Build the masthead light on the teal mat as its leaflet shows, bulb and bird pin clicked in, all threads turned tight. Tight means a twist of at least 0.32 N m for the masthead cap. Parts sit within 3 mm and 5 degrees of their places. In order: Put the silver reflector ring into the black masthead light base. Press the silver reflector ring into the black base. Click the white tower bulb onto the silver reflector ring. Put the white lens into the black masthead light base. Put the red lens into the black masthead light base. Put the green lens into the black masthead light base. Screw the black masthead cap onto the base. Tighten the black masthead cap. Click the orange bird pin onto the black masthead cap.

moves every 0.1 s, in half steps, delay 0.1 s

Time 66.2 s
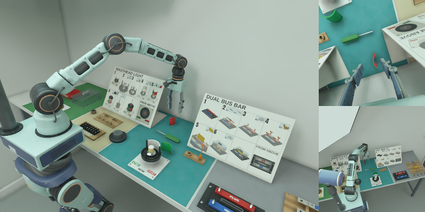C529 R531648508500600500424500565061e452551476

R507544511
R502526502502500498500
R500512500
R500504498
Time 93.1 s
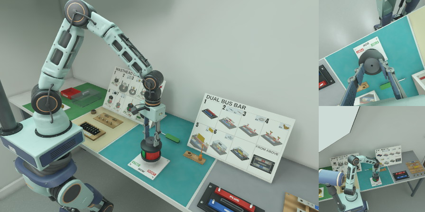C529 R499643427500600500437500578050e431520448

R500506500498610500500e505514540
R500504500498608500500
R500504500498608500500
R500504500498608500500
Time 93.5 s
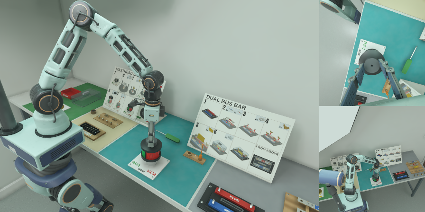C529 R498643427500600500514500599050e432522455

R500504500498608500500e506524549
R500504500498610500500
R500504500498608500500
R502504500498608500500
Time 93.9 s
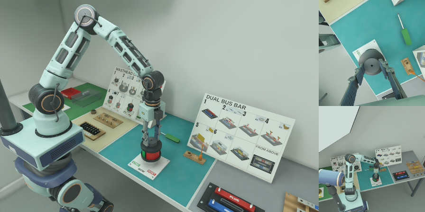C529 R499643427500600500581500558050e433527464

R502504500500608500500e512536549
R502502500500608500500
R502502500498610500500
R502502500498610500500
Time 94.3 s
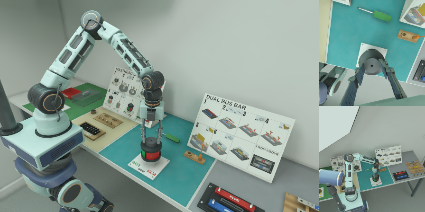C529 R499643427500600500598500482050e435533473

R502502498500610500500
R500502498500608500500e513544539
R500502498500608500500
R502502500500608500500
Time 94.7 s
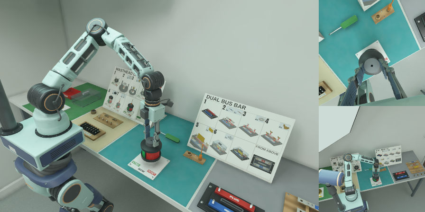C529 R499643427500600500555500417050e437541482

R502500500500608500500
R502500500500602500500e512544529
R500500500500564500500
R502500500500522500500
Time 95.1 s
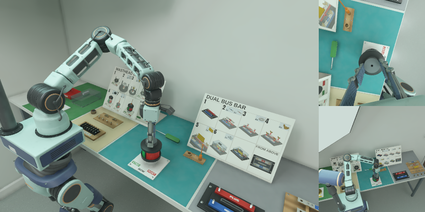C529 R499643427500600499480500402050e439550488

hold
hold
R500500500500500500511
hold
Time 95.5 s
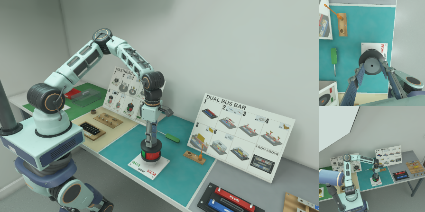C529 R498643427500600499470499405050e439551489

R500500500
hold
R500500500500496500500
R500500500500472500500
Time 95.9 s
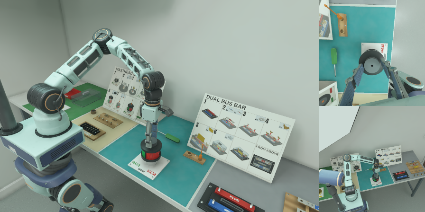C529 R499643427500600499470500405061e439551489

R500500500500446500500
R500500500500420500500e493472481
R500500500500400500500
R498502500500394500500
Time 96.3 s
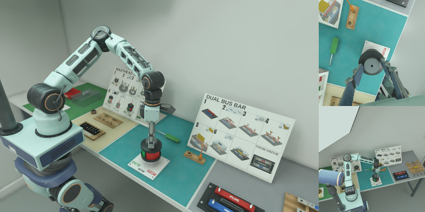C529 R499643427500600500508500400061e438547486

R498500498500394500500
R500500500500394500500e490464467
R500500502500392500500
R500500500500392502500
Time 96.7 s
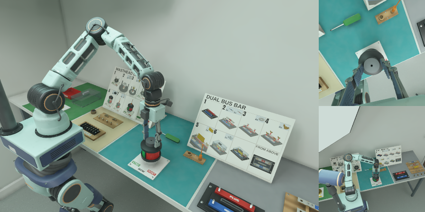C529 R499643427500600500577500436061e436538479

R500500498500394500500
R500500500500392500500
R498500502500392500500e491472463
R500500500500392500500
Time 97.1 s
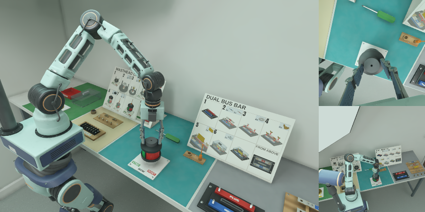C529 R499644427500600500599500513061e434530470

R500500500500392500500
R500498500500394500500
R500500500500392500500
R500500500500392500500
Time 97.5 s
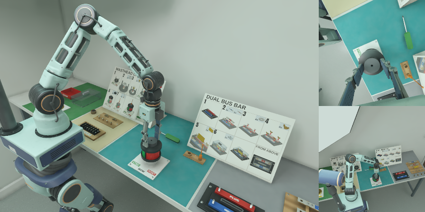C529 R499643427500600500559500581061e433525461

R500500500500394500500e496488470
R498500500500392500500
R500500502500400500500
R500500500500438500500
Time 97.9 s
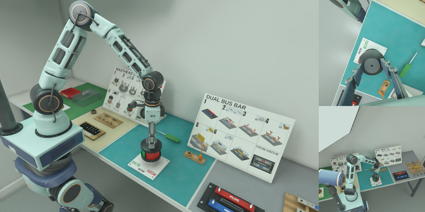C529 R498644427500600500481500598061e432522453

hold
R500500500
R500500500500500500480
hold
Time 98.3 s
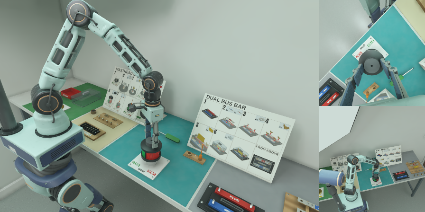C529 R498643427500600500455500589061e431521450

hold
hold
hold
hold
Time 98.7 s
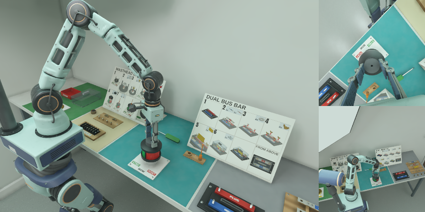C529 R498643427500600500455500589050e431521450

hold
hold
R500500500500528500500
R500500500500558500500
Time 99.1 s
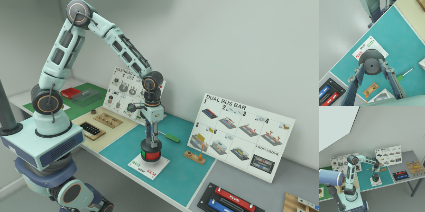C529 R498643427500600500457500590050e431521450

R500500500500584500500
R500500500500600500500
R500500500500606500500e507518541
R500500500500608500500
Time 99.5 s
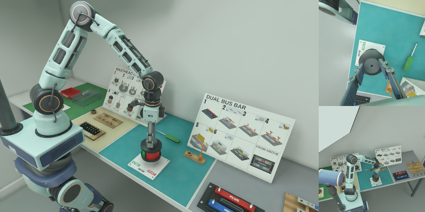C529 R498644427500600500521500598050e432522455

R500500500500606500500
R500500500500608500500
R500500500500608500500e507526545
R500500500500608500500
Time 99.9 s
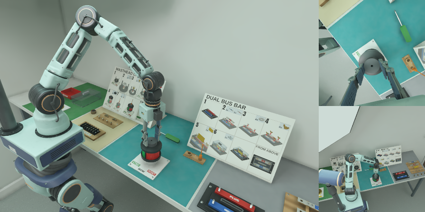C529 R499644427500600500586500551050e433527464

R500500500500606500500
R500500500498606500500
R500500500498608500500e509536547
R500498500498608500500
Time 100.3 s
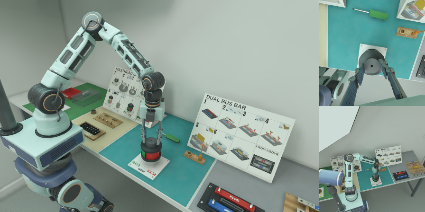C529 R499644427500600500596500473050e435533473

R500498500500608500500
R500498500500602498500e507540539
R500498500498582500500
R500498500498560500500
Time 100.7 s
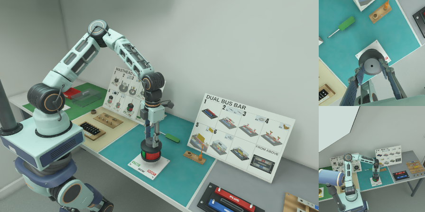C529 R499644427500600500552500414050e437542482

R500498500498544500500
R498498498500538500500
R496498498500524500500
hold
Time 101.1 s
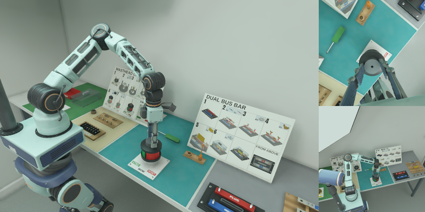C529 R499644427500600500526500404051e438545485

hold
R494498500500504500511
hold
hold
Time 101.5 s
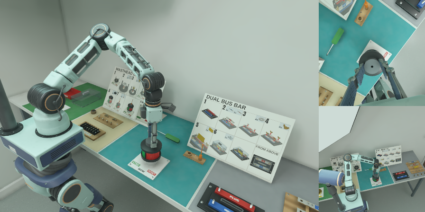C529 R499644427501600500524500403053e438545485

hold
hold
hold
R500484498
R504468498500500502468
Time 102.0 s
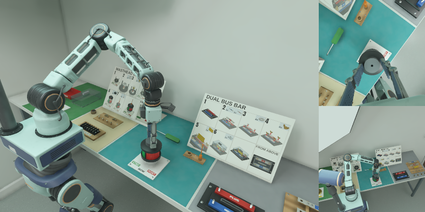C529 R499644427501600500523500403062e438545485

R526458502500496500500
R554458506500494500500
R580476506500492500500
R594498507500492500500
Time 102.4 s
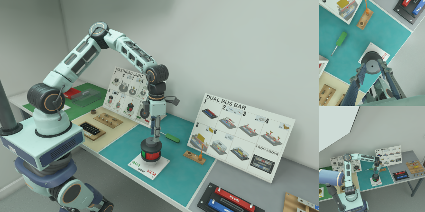C529 R504635428500600500526500403036e439544483

R598510507500490500500e562544474
R598512507500490498500
R600512509500490498500
R602510507500490498500
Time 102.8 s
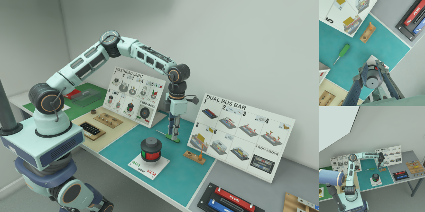C529 R525636430499600499532500405030e452553477

R600512507500490498500
R600514509500490498500
R594518509500490496500
R582524506502492496500
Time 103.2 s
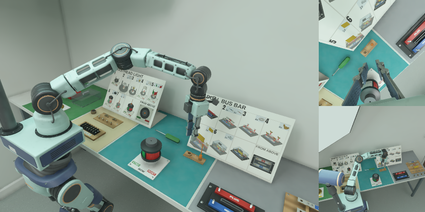C529 R546639431499600499539499408030e465564465

R556528504502494498500
R532528502502496498500
R516520503
R506510500
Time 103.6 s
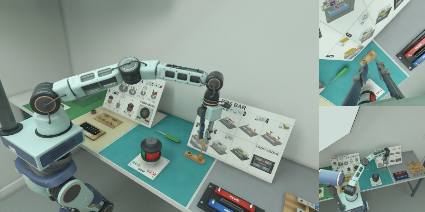C529 R559644433499600499544500410030e473574453

hold
hold
hold
hold
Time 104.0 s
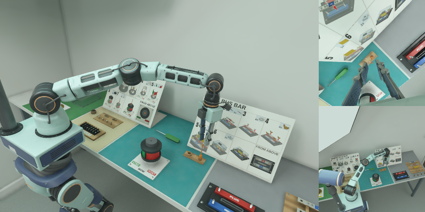C529 R559645433500600500544500410030e474574453

R500520502
R500540502
R500560502e503530514
R502570500
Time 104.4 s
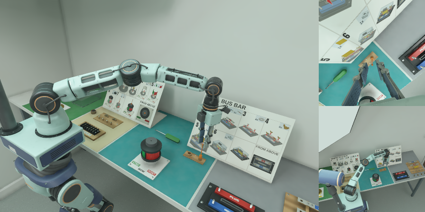C529 R559651433500600500544500410030e474576454

R500568500
R500558498
R500542500
R500528502
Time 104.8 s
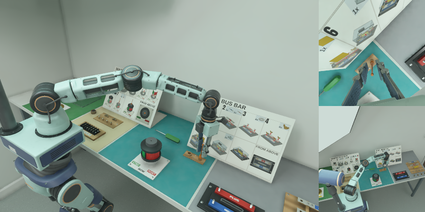C529 R559665433500600500544500410030e475583455

R500516500
R500508500
hold
hold
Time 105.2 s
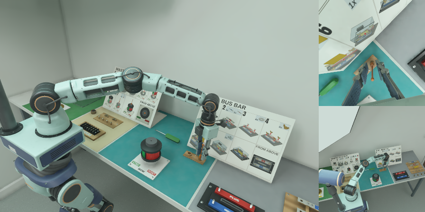C529 R559668433500600500544500410030e475585456

R500498500498500500477
hold
hold
hold
